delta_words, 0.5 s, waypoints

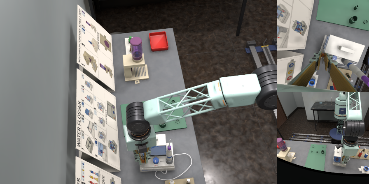R -73 1457 703, 0 100 -1, 98 0 18, 14. Camera 1546, -5 81 59, 100 6 0

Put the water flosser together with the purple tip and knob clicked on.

R down 11 tipaway 0 close 14
